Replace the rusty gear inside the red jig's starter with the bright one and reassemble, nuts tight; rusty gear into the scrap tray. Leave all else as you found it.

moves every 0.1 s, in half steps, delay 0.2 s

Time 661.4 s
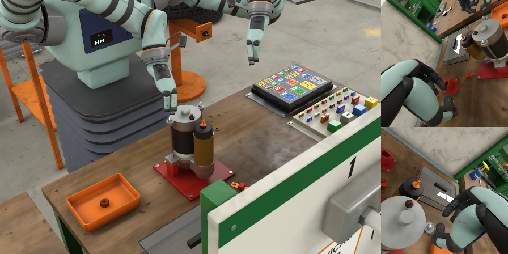C537 R485653459500600500527500404006t514526591i515552591m505537562e425565453 L535642493502600494522506597006t514474591i515448592m505463562e556639577

L438474482469554500500e502492500
L432468483462554505500e502490502
L428458484457554510500e503490505
L425448486451548513500e504490503
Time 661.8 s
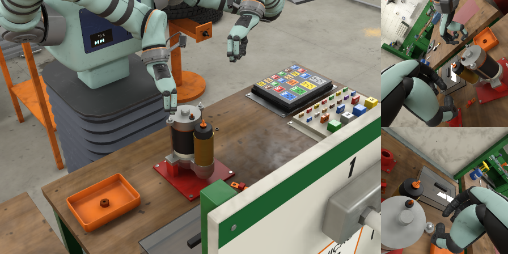C537 R484653459500600500527500404006t514526591i515552591m505537562e425565453 L523637489496597475557523579006t514474591i515448592m505463562e557637577

L430436485445540520500e503490505
L440426483442530526500e501488504
L457418480439516529500e501488506
L476414475443502532500e503488507
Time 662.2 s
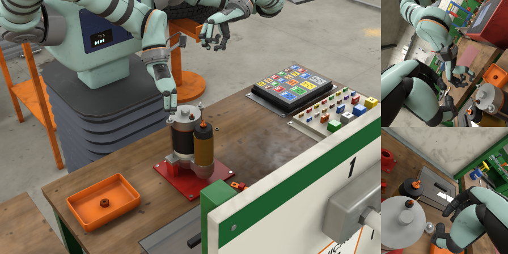C537 R484653459500600500527500404006t514526591i515552591m505537562e425565453 L507625485473579446573554542006t514474591i515448592m505463562e558634579

L500418467449484533500e503490505
L528428461457468533500e501490504
L553444455469454533500e501490504
L576458455486446532500
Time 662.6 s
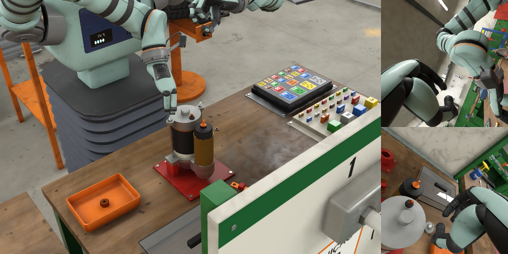C537 R484653459500600500527500404006t514526591i515552591m505537562e425565453 L505607478462544419557581517006t514474591i515448592m505463562e558630580

L591472462500444531500e501488504
L593484471512446531500e501488504
L592504479525448531500e502486502
L583520489533452529500e502486502
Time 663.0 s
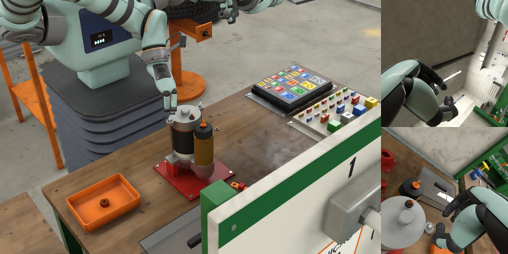C537 R484653459500600500527500404006t514526591i515552591m505537562e425565453 L523599468488532406527592528006t514474591i515448592m505463562e559626582

L573538500540458524500e500486500
L557552509547466519500e500484500
L541560518554474514500e502484502
L525564529557482511500e502484502
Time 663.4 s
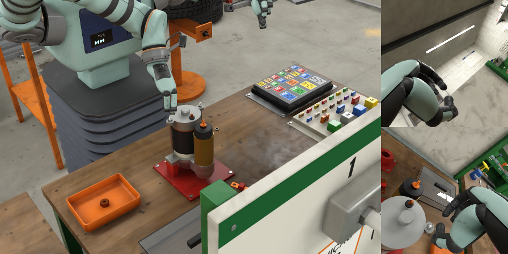C537 R484653459500600500527500404006t514526591i515552591m505537562e425565453 L542606467509556417496583556006t514474591i515448592m505463562e559623583

L509562538555492510500e500482502
L498556544553500508500e500486502
L489548547552506506500e500486500
L483542548548510505500e500488498
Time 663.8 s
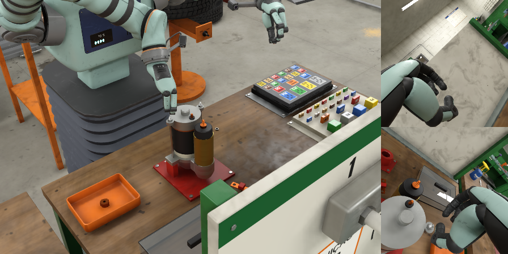C537 R484653459500600500527500404006t514526591i515552591m505537562e425565453 L547622474510585448483553583006t514474591i515448592m505463562e559620584

L479534549544514506500e500490498
L477524547538516505500e500492498
L478516541532516504500e500492498
L479512535526514503500e500494498
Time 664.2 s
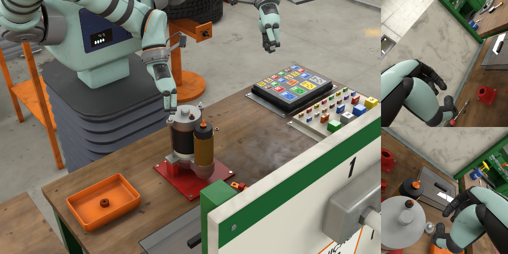C537 R484653459500600500527500404006t514526591i515552591m505537562e425565453 L544632486504598479490521597006t514474591i515448592m505463562e559618585

L482508529522512502500e501494496
L485504524516510503500e500496498
L489500514510508502500e500498498
L495498507e500500498
